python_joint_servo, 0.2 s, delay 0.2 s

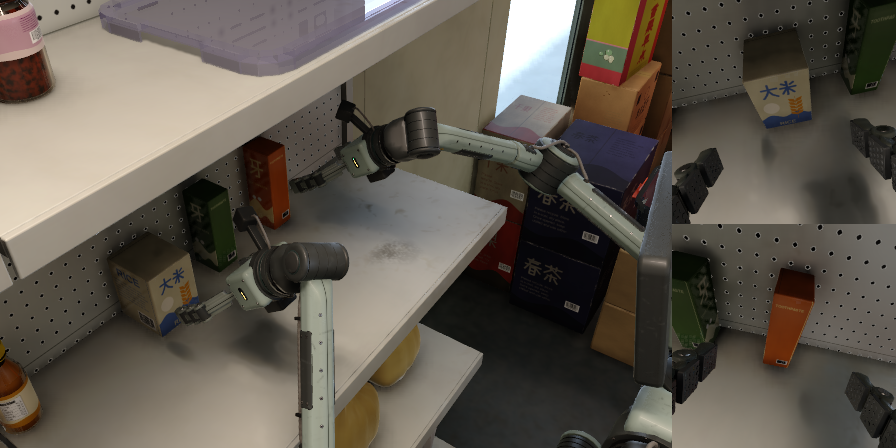R joints 108 15 -69 80 -128 92 57, 714 -7 157, 83 1 -55, 1 -100 0, 116. L joints 85 45 -36 99 -126 99 32, 671 293 124, 80 0 -60, 0 -100 0, 116. Torso joints 238. Camera 101 743 766, 49 -64 -60, -80 -59 -2
right.servo_j([1.885, 0.260, -1.196, 1.404, -2.232, 1.603, 1.002])
right.gripper.move(0.116)
left.servo_j([1.477, 0.792, -0.626, 1.727, -2.200, 1.734, 0.553])
left.gripper.move(0.116)
torso.move(0.238)

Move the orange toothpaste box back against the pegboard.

right.servo_j([1.910, 0.272, -1.176, 1.467, -2.199, 1.672, 1.034])
left.servo_j([1.478, 0.792, -0.627, 1.727, -2.201, 1.735, 0.553])
